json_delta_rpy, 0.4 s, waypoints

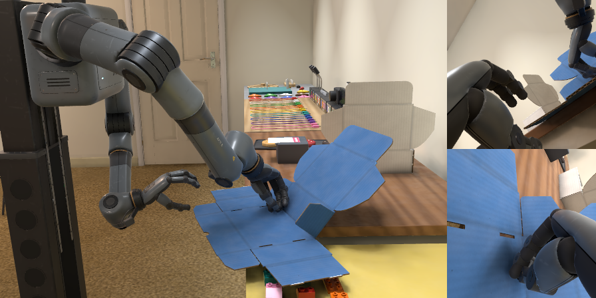R 558 -80 794, 38 -13 -92, 33 94 1, 0, tips 9 42 121, 22 34 116, 6 54 123, -13 52 120. L 318 25 792, 88 26 -40, -38 -11 -92, 57, tips 17 -10 123, 27 -83 125, 6 -83 125, -16 -83 121. Base. Camera 511 -1221 1247, -7 97 -25, 100 6 -4

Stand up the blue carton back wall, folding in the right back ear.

{"right": {"position": {"x": -4.6, "y": 1.2, "z": -16.2}, "rotation": {"roll": 0.6, "pitch": 1.2, "yaw": 0.3}, "thumb": {"thumb_x": 9.9, "thumb_y": 13.1, "thumb_z": -4.3}, "index": {"index_x": 0.9, "index_y": 8.3, "index_z": 4.9}, "middle": {"middle_x": 0.0, "middle_y": -2.8, "middle_z": -0.9}, "ring": {"ring_x": 0.1, "ring_y": 0.2, "ring_z": 0.1}}, "left": {"position": {"x": 12.3, "y": -0.3, "z": -2.7}, "rotation": {"roll": 0.3, "pitch": -1.4, "yaw": 1.0}, "grip": 0.54, "thumb": {"thumb_x": 0.0, "thumb_y": -6.0, "thumb_z": 0.0}, "index": {"index_x": 0.0, "index_y": 2.0, "index_z": 0.0}, "middle": {"middle_x": 0.0, "middle_y": 2.0, "middle_z": 0.0}, "ring": {"ring_x": 0.0, "ring_y": 5.0, "ring_z": 0.0}}}
